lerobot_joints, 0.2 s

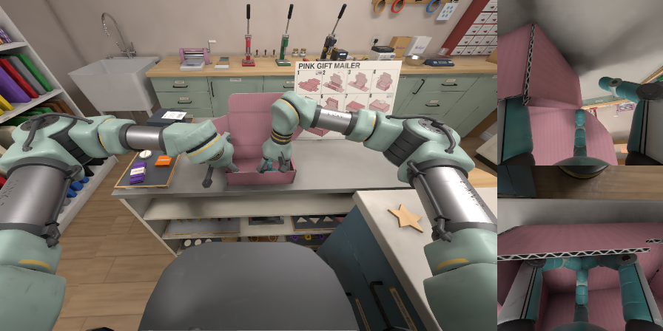R joints 89 27 -86 98 -123 106 155, 502 -78 858, 2 11 -99, 47 88 10, 0, tips 0 -5 127, 7 6 129, -5 7 128. L joints 92 30 -90 126 -164 110 164, 525 82 911, 65 -5 -76, -16 96 -21, 65, tips 0 39 141, 34 -18 140, -37 -21 141. Torso joints 255. Base. Head 0 45. Camera 102 -1 1293, 71 0 -71, 0 -100 0
{"right_j1.pos": 89.2, "right_j2.pos": 26.8, "right_j3.pos": -86.4, "right_j4.pos": 97.9, "right_j5.pos": -122.6, "right_j6.pos": 105.7, "right_j7.pos": 155.4, "right_grip.pos": 0, "right_thumb_x.pos": 0.0, "right_thumb_y.pos": -5.3, "right_thumb_z.pos": 127.4, "right_index_x.pos": 7.4, "right_index_y.pos": 5.8, "right_index_z.pos": 128.8, "right_middle_x.pos": -5.2, "right_middle_y.pos": 6.5, "right_middle_z.pos": 128.2, "left_j1.pos": 92.2, "left_j2.pos": 30.4, "left_j3.pos": -90.4, "left_j4.pos": 126.1, "left_j5.pos": -163.9, "left_j6.pos": 109.7, "left_j7.pos": 164.3, "left_grip.pos": 45, "left_thumb_x.pos": 0.0, "left_thumb_y.pos": 39.4, "left_thumb_z.pos": 140.7, "left_index_x.pos": 34.5, "left_index_y.pos": -18.1, "left_index_z.pos": 140.3, "left_middle_x.pos": -36.7, "left_middle_y.pos": -21.4, "left_middle_z.pos": 140.6, "t1.pos": 254.9, "forward.pos": 0.0, "left.pos": 0.0, "turn_left.pos": 0.0, "pan.pos": 0.0, "tilt.pos": 45.0}

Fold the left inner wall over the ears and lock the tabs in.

{"right_j1.pos": 87.8, "right_j2.pos": 27.1, "right_j3.pos": -86.9, "right_j4.pos": 97.4, "right_j5.pos": -122.8, "right_j6.pos": 105.0, "right_j7.pos": 155.3, "right_grip.pos": 0, "right_thumb_x.pos": 0.0, "right_thumb_y.pos": -7.3, "right_thumb_z.pos": 130.0, "right_index_x.pos": 5.4, "right_index_y.pos": 2.5, "right_index_z.pos": 128.9, "right_middle_x.pos": -5.2, "right_middle_y.pos": 3.3, "right_middle_z.pos": 129.3, "left_j1.pos": 91.2, "left_j2.pos": 31.3, "left_j3.pos": -90.5, "left_j4.pos": 124.4, "left_j5.pos": -161.7, "left_j6.pos": 108.7, "left_j7.pos": 162.2, "left_grip.pos": 35, "left_thumb_x.pos": 0.0, "left_thumb_y.pos": 39.4, "left_thumb_z.pos": 140.7, "left_index_x.pos": 18.5, "left_index_y.pos": 1.9, "left_index_z.pos": 131.3, "left_middle_x.pos": -27.8, "left_middle_y.pos": -16.0, "left_middle_z.pos": 141.7, "t1.pos": 254.2, "forward.pos": 0.1, "left.pos": 0.0, "turn_left.pos": 0.0, "pan.pos": -0.1, "tilt.pos": 45.0}
